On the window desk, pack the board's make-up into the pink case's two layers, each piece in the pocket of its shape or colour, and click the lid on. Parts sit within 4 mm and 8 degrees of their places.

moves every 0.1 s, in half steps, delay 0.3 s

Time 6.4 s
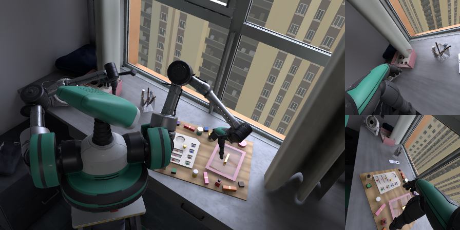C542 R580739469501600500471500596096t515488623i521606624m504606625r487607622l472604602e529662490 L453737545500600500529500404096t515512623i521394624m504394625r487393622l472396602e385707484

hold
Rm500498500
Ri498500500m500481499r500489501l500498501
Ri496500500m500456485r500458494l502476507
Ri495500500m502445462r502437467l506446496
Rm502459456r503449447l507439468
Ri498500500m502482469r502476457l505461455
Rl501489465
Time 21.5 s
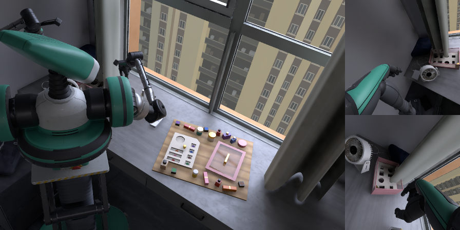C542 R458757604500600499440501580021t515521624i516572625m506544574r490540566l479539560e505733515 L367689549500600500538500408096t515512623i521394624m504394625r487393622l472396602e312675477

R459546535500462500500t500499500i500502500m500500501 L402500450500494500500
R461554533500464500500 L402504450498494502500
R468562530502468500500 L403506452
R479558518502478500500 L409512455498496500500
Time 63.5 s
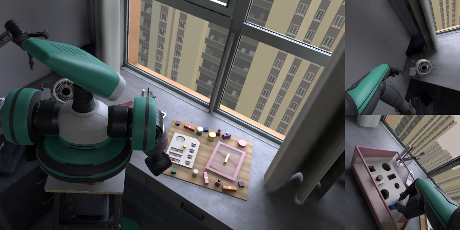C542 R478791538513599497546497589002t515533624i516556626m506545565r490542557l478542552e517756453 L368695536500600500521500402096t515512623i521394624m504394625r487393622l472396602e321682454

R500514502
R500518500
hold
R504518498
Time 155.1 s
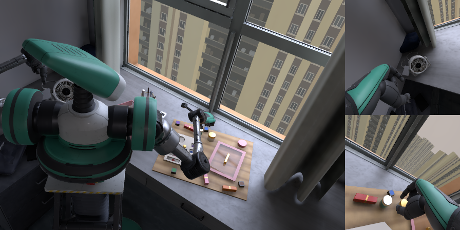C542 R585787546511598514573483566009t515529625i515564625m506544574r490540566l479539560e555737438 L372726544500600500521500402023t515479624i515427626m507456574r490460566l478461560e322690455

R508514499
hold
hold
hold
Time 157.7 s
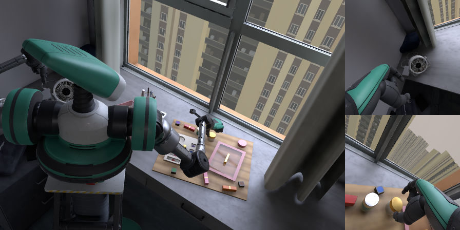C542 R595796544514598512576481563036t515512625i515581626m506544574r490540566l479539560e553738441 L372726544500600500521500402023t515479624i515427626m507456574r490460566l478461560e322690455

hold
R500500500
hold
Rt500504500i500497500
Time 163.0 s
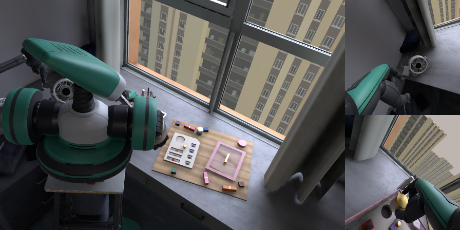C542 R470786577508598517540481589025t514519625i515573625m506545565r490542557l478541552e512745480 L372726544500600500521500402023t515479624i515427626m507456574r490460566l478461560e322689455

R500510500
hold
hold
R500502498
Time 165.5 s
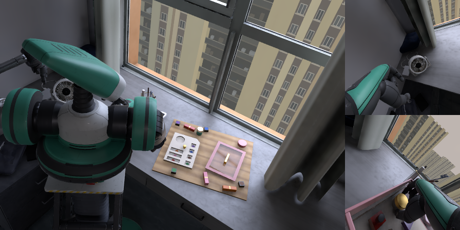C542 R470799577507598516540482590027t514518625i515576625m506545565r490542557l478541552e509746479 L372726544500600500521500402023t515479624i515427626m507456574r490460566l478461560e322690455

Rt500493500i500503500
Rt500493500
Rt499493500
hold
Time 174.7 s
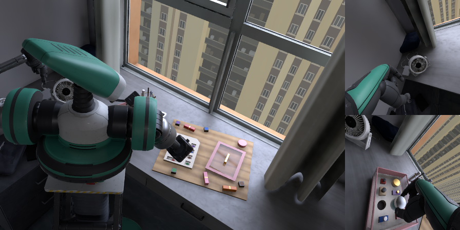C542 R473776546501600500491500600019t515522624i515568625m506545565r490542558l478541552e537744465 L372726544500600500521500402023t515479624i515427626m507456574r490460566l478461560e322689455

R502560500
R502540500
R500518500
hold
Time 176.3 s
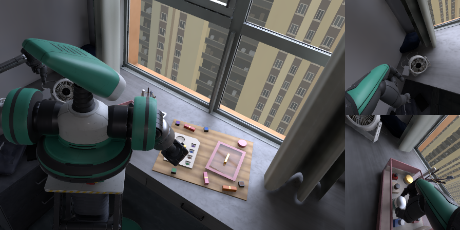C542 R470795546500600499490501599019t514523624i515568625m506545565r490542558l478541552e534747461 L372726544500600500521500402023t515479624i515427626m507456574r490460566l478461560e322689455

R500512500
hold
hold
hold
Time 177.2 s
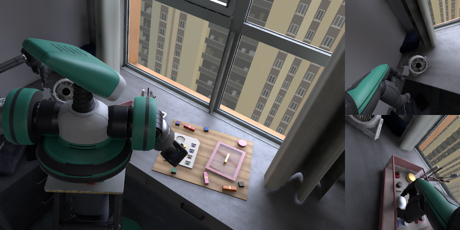C542 R470798546500600499489501599019t515522624i515569626m506545565r490542558l478541552e533748461 L372726544500600500521500402023t515479624i515427626m507456574r490460566l478461560e322689455

Rt500497500i500503500
Ri500505500m500499502r500500502l500500502
Rt500499500m500499505r500499504l501498503
Rm500500506l500499502
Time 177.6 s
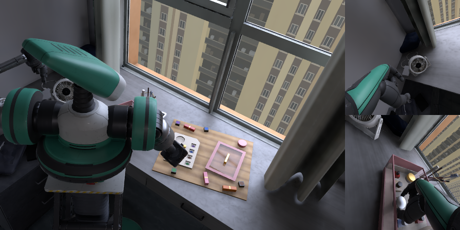C542 R470798546500600499490501599023t514520624i515571626m506545565r490542558l478541552e534748461 L372726544500600500521500402023t515479624i515427626m507456574r490460566l478461560e322689455

Rm500500506r500500504l501498503
Rm500500505l501498503
Rr500500502
Rr500500502l500500502
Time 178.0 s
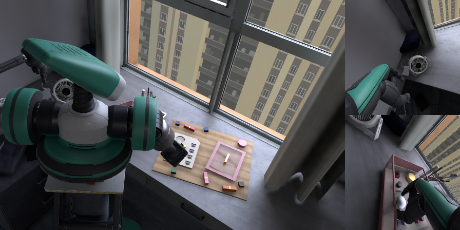C542 R470798546500600499490501599026t514518624i515575626m506544571r490541562l478540555e534748461 L372726544500600500521500402023t515479624i515427626m507456574r490460566l478461560e322689455

hold
R500490500r500499502
R500472500l500500501
R500446500
R498424500e515488517
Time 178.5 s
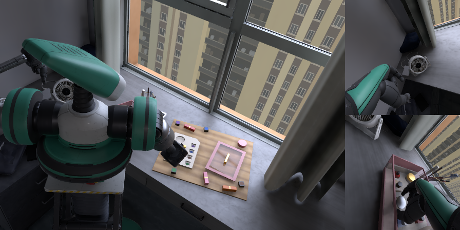C542 R470798546500600499490501599026t514518624i515576626m506544574r490541565l479539558e534748461 L372726544500600500521500402023t515479624i515427626m507456574r490460566l478461560e322689455

R498408500
R498396500
R500390500
R500388500
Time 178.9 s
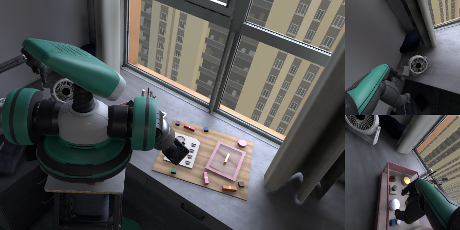C542 R470784546500600500490500599026t514519624i515576626m506544574r490540566l479539559e536746464 L372726544500600500521500402023t515479624i515427626m507456574r490460566l478461560e322690455

R500388502
R498388500
R498388500
R500388500e486472553
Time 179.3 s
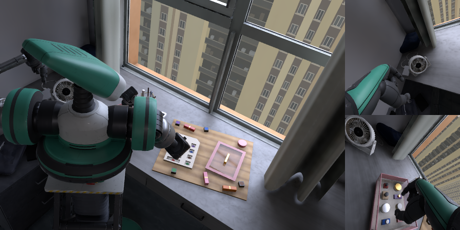C542 R470762546500600500490500599026t514519624i515576626m506544574r490540566l479539559e535743470 L372726544500600500521500402023t515479624i515427626m507456574r490460566l478461560e322690455

R500392500500500502500e486468555
R500400500
R498420500
R500438502
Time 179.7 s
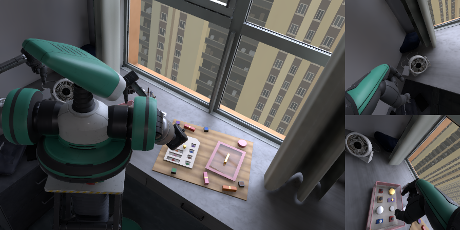C542 R470740546500600500490500599026t514519624i515576626m506544574r490540566l479539559e533738480 L372726544500600500521500402023t515479624i515427626m507456574r490460566l478461560e322689455

R500462500
hold
hold
R500500500
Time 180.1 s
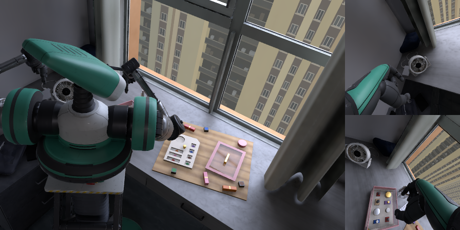C542 R470727546499600500490500599026t514519624i515576626m506544574r490540566l479539559e529733488 L372726544500600500521500402023t515479624i515427626m507456574r490460566l478461560e322690455

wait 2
B497495495
B492487487
B486477478
B482469470
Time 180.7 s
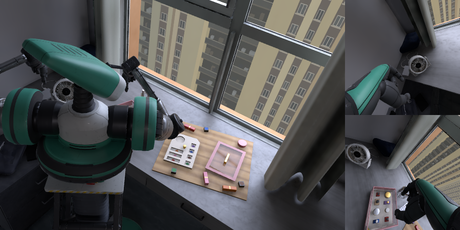C542 R470727546499600500490500599026t514519624i515576626m506544574r490540566l479539559e530733487 L372726544500600500521500402023t515479624i515427626m507456574r490460566l478461560e322690455

B478463464
B475460461
B474459460
B476461462
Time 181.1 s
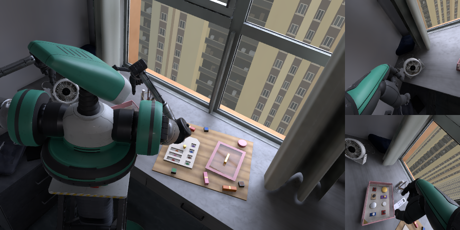C542 R487727539500600500496500600026t514519624i515576626m506544574r490540566l479539559e545733474 L389727543501600500514500401023t515479624i515427626m507456574r490460566l478461560e336690459

B480467467
B484474474
B489482482
B495491491
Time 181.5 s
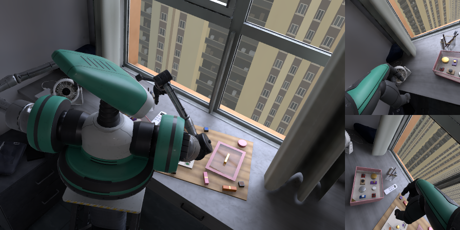C542 R515727524499600500507500600026t514519624i515576626m506544574r490540566l479539559e564733455 L418726539500600500504500400023t515479624i515427626m507456574r490460566l478461560e355690461

hold
hold
hold
hold
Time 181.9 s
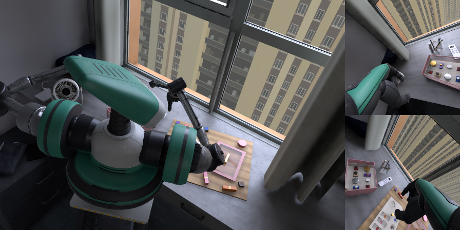C542 R526727517499600500511500599026t514519624i515576626m506544574r490540566l479539559e570733448 L430726536500600500499500400023t515479624i515427626m507456574r490460566l478461560e360690461

hold
hold
hold
hold
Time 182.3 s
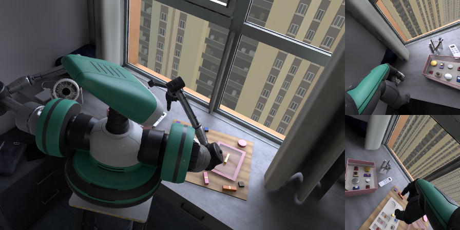C542 R525727518499600500511500599026t514519624i515576626m506544574r490540566l479539559e570733448 L429726537500600500499500400023t515479624i515427626m507456574r490460566l478461560e360690461

hold
R500508500e496512500 L500508500e500514502
R502524498e494530502 L502522498e502536502
R500542500e492550503 L502542498e502558504
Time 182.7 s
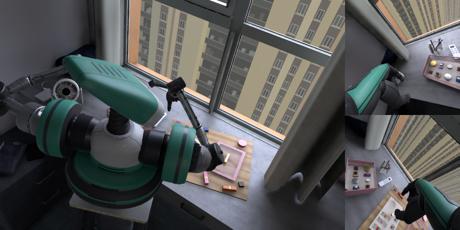C542 R525727518499600500511500599026t514519624i515576626m506544574r490540566l479539559e570733448 L429726537500600500499500400023t515479624i515427626m507456574r490460566l478461560e360690461

R500552502e492560503 L500554502e502566504
R500556502e492562501 L500558504e502566504
R500554500e494558502 L500554502e500562504
R500548500e496554506 L500546498e500556504
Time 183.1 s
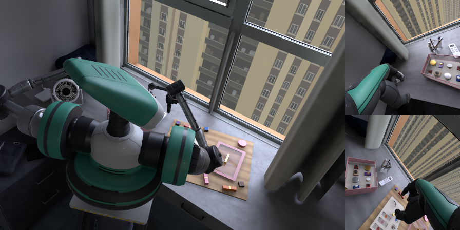C542 R525733518499600500511500599026t514519624i515576626m506544574r490540566l479539559e568742448 L429732537500600500499500400023t515479624i515427626m507456574r490460566l478461560e360699462

R500544500500500500500e495552510 L500542498e500554504
R500542500e495552510 L500544500e500554506
R500544500e493554510 L500546500498500500500e500554504
R500544500e493554510 L500544500e500554504
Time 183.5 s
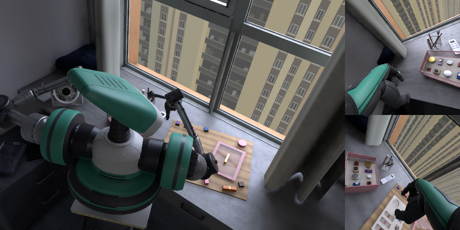C542 R525744518499600500511500599026t514519624i515576626m506544574r490540566l479539559e568753449 L429743537500600500499500400023t515479624i515427626m507456574r490460566l478461560e360711462

R500538498e491554513 L500538498500500500500e500554504
R500524498e490544519 L500524498e502550506
R500508498e491524515 L498506498e502532504
hold
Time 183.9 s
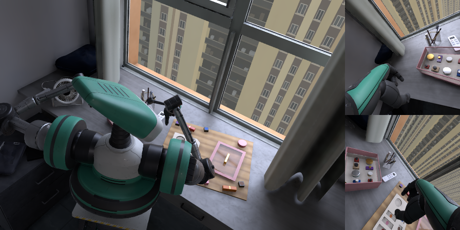C542 R525753518499600500511501599026t514519624i515576626m506544574r490540566l479539559e566764451 L429753537500600499499499400023t515479624i515427626m507456574r490460566l478461560e360722463

hold
hold
hold
R502500500i500499500
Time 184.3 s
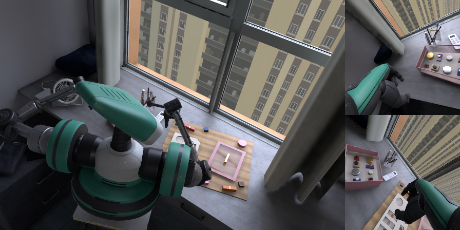C542 R525754518499600500511500599026t514519624i515576626m506544574r490540566l479539559e565767453 L429754537500600500499500400023t515479624i515427626m507456574r490460566l478461560e360726464

R506498496500494500500t501502500i500497499
R511496491500486500500t501506500i501493499m500500498r500500498l500501499e527492488
R517500485500476500500t501501500i500499500m500500501r499500500l500500501e548488474
R524506480500470500500t500504500i500496500m500500499r500500499l500501500e561484461
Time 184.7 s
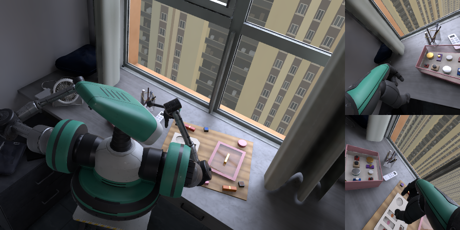C542 R525755518499600500511500599026t514519624i515575626m506544574r490540566l479539559e565767452 L429754537500600500499500400023t515479624i515427626m507456574r490460566l478461560e360726464

R528512476500466500500t500499500i500502500m500500501r500500501l500500501e562486449
R528516474500462500500i500501500e552494444
R526518472500462500500
R524520472500462500500
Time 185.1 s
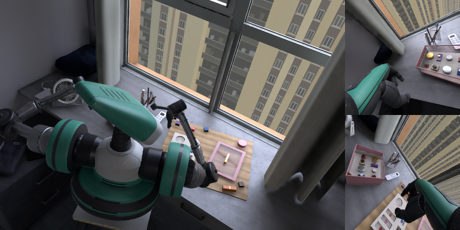C542 R529755515500600500494500600020t515522624i515571625m506544573r490540565l478539559e576764445 L429754537500600500499500400023t515479624i515427626m507456574r490460566l478461560e360726464

R522520470500460500500 L500500500
R520522469500460500500
R518526469500462500500
R516526469498462500500
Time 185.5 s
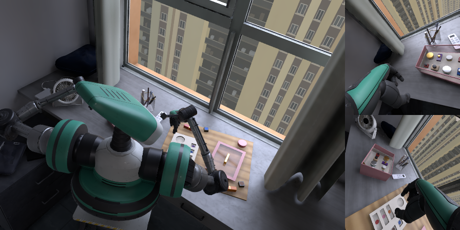C542 R534759509500600500468500595022t515521624i516573625m506544574r490540566l478539560e583765434 L429754537500600499499499400023t515479624i515427626m507456574r490460566l478461560e360726464

R515528467498462500500
R515530467500460500500
R513532467500460500500
R511532467498462500500
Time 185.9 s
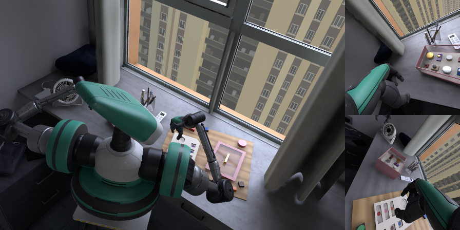C542 R538764503500600500443500582022t515521624i516573625m506544574r490540566l478539560e586765424 L429754537500600500499500400023t515479624i515427626m507456574r490460566l478461560e360726464

R507536464498462500500
R505538464498462500500
R503542462500460500500
R503546462500460500500
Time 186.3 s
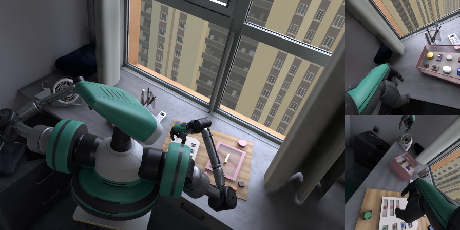C542 R540770496500600500423500564022t515521624i516573625m506544574r490540566l478539560e587765416 L429754537500600500499500400023t515479624i515427626m507456574r490460566l478461560e360726464

R501554462498460500500
R499560462498462500500
R499568466500466500500e488508469
R498574470500472500500
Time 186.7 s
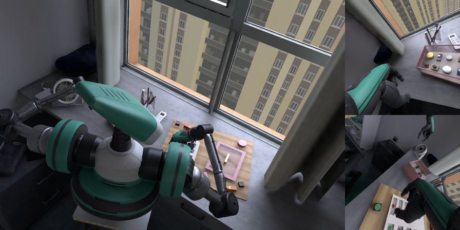C542 R541779489500600501409500541022t515521624i516573625m506544574r490540566l478539560e587765409 L429754537500600500499500400023t515479624i515427626m507456574r490460566l478461560e361726464

R498566480500480500500
R499550490
R498526496500496500500
R500510498
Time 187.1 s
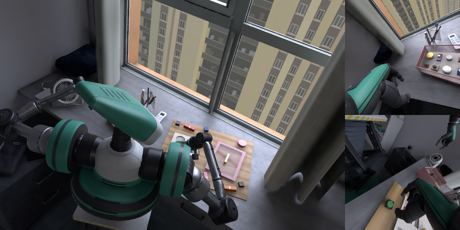C542 R540793482500600500402500520022t515521624i516573625m506544574r490540566l478539560e586766403 L429754537500600500499500400023t515479624i515427626m507456574r490460566l478461560e361726464

R500500500
hold
hold
R500512502
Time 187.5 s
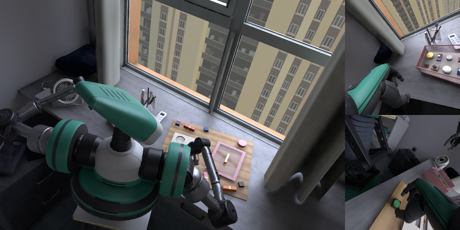C542 R540798481500600500401500517022t515521624i516573625m506544574r490540566l478539560e585766402 L429754537500600500499500400023t515479624i515427626m507456574r490460566l478461560e361726464

R500524502498500500500
R500532502
R500528500
R500518500
hold
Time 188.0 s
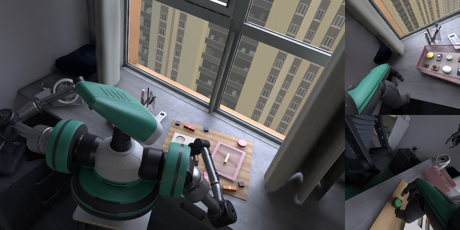C542 R540802481500600499401500517022t515521624i516573625m506544574r490540566l478539560e584767402 L429754537500600500499500400023t515479624i515427626m507456574r490460566l478461560e361726464

hold
R500500500
hold
Rt500504500i500496500
hold
Rt500504500
R500500500t500503500i500496500
